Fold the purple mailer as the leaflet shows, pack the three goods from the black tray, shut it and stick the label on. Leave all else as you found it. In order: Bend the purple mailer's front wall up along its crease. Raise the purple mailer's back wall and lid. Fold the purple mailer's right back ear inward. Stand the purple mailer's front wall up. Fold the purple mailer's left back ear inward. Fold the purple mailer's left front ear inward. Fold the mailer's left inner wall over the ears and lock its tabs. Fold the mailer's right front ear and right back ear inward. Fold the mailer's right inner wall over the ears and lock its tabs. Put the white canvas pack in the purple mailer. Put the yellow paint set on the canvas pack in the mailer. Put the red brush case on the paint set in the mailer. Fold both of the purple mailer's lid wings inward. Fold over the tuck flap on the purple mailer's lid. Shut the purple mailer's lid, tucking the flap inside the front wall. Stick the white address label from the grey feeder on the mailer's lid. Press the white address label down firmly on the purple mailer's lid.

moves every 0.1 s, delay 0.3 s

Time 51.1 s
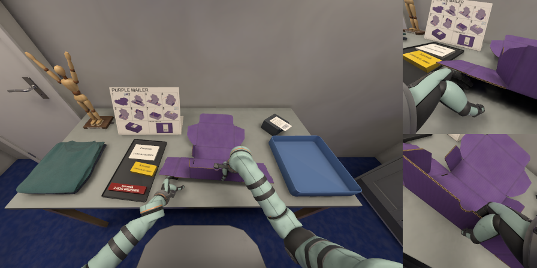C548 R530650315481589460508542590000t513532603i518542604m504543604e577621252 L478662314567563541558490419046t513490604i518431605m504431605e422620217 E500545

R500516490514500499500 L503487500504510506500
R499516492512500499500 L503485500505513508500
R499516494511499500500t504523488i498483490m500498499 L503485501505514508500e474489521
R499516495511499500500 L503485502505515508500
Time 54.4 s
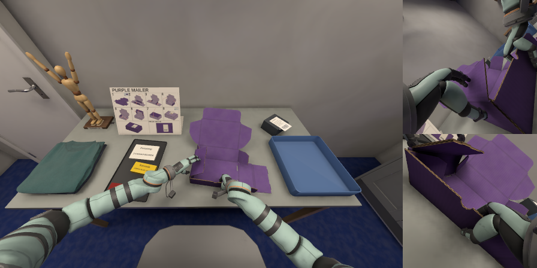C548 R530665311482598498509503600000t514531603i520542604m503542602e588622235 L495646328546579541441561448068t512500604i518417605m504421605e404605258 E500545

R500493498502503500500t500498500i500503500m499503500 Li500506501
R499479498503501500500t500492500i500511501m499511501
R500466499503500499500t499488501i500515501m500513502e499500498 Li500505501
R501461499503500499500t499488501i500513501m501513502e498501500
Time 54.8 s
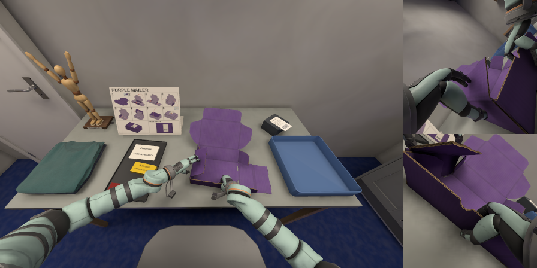C548 R530664310483598502513501599004t514528603i518544604m502545603e586622232 L495646328546579541441561448067t512500604i518420605m504421605e404605257 E500545

R502462499504501500500t499497501i500504501m501504502e495501499
R507468501503504502500t500499501i500503501m501504501e495501498
R515475504501507505500
R523483507499511508500t500501500
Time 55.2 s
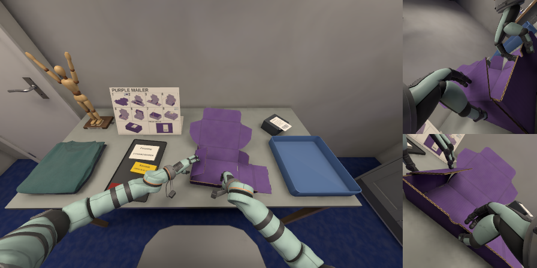C548 R530650310483598506513496599029t513517604i518559605m502558604e585623231 L495646328546579541441561448067t512500604i518421606m504421605e404605257 E500545

R528488509498514509500
R530490509498514510500
R530491509499514510500t500501500i499499500m500499500e503499496
R529493511499515509500e501500500
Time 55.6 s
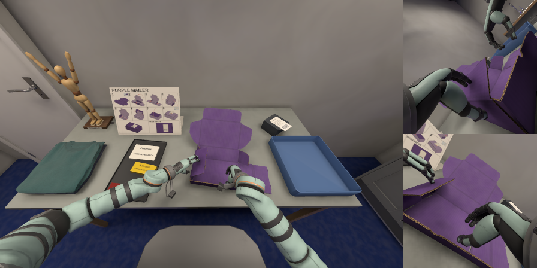C548 R537640313475596509527497596030t513518605i518560606m503561605e584623229 L495646328546579541441561448066t512500604i518421606m504421605e404605257 E500545

R526496513498515508500 Li500503500
R523498516497516506500
R521501518496517503500e487502516
R520503519495517502500e496499521
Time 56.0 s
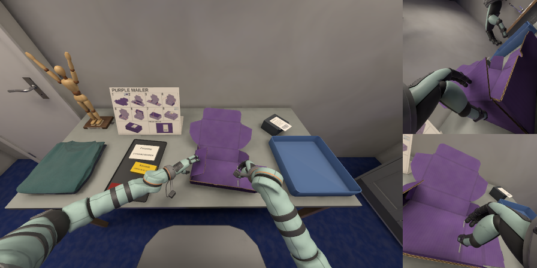C548 R550637318463592513547506588029t513518605i517560606m503560605e584623229 L495646328546579541441561448066t512500604i518421606m504421605e404605257 E500545

R519504520495517502500e500498524
R519505520495517502500e503497525
R519505520495517502500e500496525 Li500502500
R519504520496517501500e497496525
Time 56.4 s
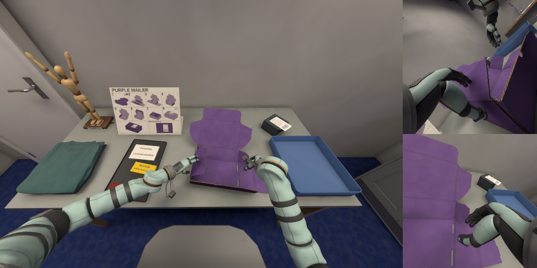C548 R559638327462591517568515572028t513519605i517559606m503560605e581623238 L495646328546579541441561448066t512500604i518422605m504421605e404605257 E500545

R517504519496516501500e502494524
R510502511497510501500e504495516 Li500502501
Re502498505 Li500502501
R501498499
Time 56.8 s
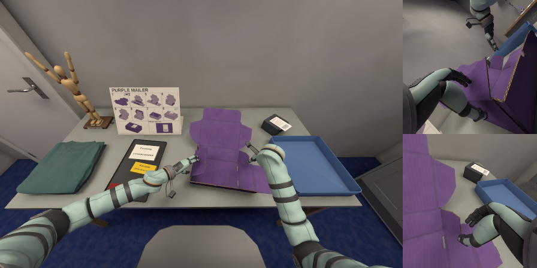C548 R567641337464591519583522551028t513519605i517559606m503560605e581621249 L495646328546579541440561448066t512500604i517421605m504421605e404605257 E500545

hold
hold
Li501502500
R499503500t500501500i500498500
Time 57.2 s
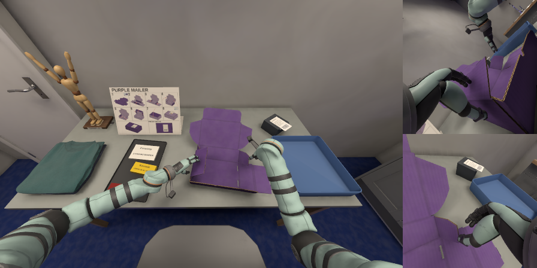C548 R569641339464591520586524545028t513519605i517559606m503560605e582620250 L495646328546579541440561448067t512500604i517421606m504421605e404605257 E500545

R496510502t501509498i500493498m500497499
R494515503t500502500i500497500m500498500
R493516503501499500500t500506499i500495499m500498500 Li501501500
R494516502t501514496i500490497m500495498
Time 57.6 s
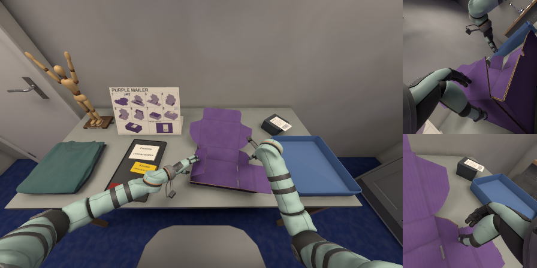C548 R568644339464591520586524545025t513521604i517557605m503559605e582620250 L495646328546579541441561448067t512500604i518421605m504421605e404605257 E500545

R494516502t500501500i500499500m500499500
R495512502t500507498i500496499m500497499
Rt499492502i500507502m500501501
hold
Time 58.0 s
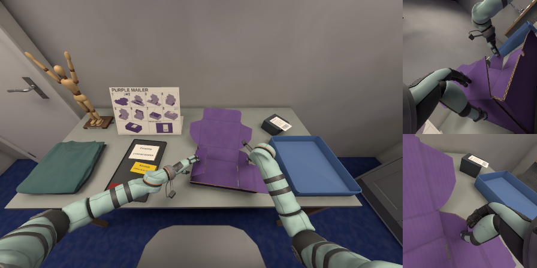C548 R565652341464591520586523546009t514531602i517549603m503555604e582620250 L495646328546579540441561448067t512500604i518420605m504421605e404605257 E500545

Rt500496502i500501501m500499501 Li500502500
Rt500502501i500496500m500496500
hold
Rt500505500i500495500m500495500 Li500503501
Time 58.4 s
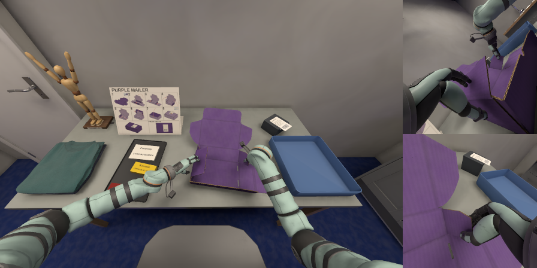C548 R565653341464591520585523546018t513524604i517554605m503555605e582620250 L495646328546579540441561448067t512500604i518420605m504421605e404605257 E500545

Rt500505500i500496500m500496500
Rt500505500i500495500m500496500
Rt500505500i500495500m500495500
Rt500505500i500495500
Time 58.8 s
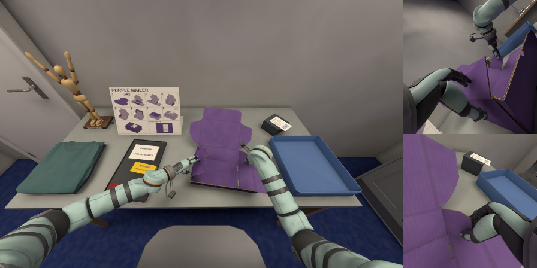C548 R565653341464591520585523546007t513529605i517548605m503550605e582620250 L495646328546579540441561448067t512500604i518421605m504421605e404605257 E500545

Rt500500499i500500499m500495501
Rt500506498i500495498m500499499
Rt501517493i499488494m501496497
Rt503526488i499481492m501494496
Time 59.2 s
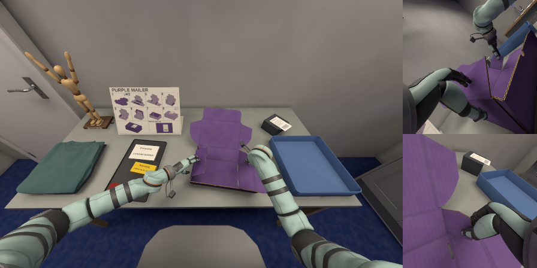C548 R565653341464591520586523546001t513532605i517546606m503545605e582620250 L495646328546579541441561448067t512500604i518421606m504421605e404605257 E500545

R500499499t503528485i498479490m501493496
R500500496503500499500t503527486
R499502492507500499500i499479489m500493496
R499502491508500499500
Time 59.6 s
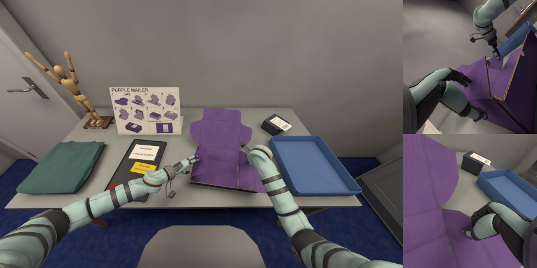C548 R565653341464591520586523546000t513535604i517545606m504544604e582620250 L495646328546579540441561448067t512500604i518421606m504421605e404605257 E500545

R499503491508500499500
R499504491508500499500
R499504491508499499500e511499485 Li501503500
R499505492508499499500
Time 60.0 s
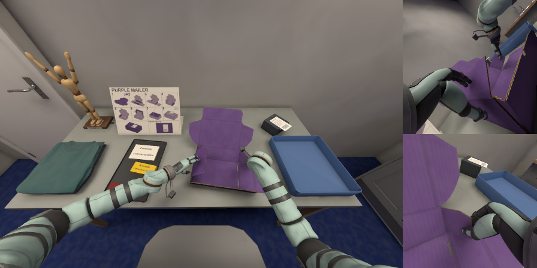C548 R564654338466589531586516548000t514535604i518545606m504544604e584621244 L495646328546579540440561448067t512500604i518421606m504421605e404605257 E500545

R500506492508500499500
R500506492508500499500
R499507493508500498500
R499507494508500498500 Li500502500
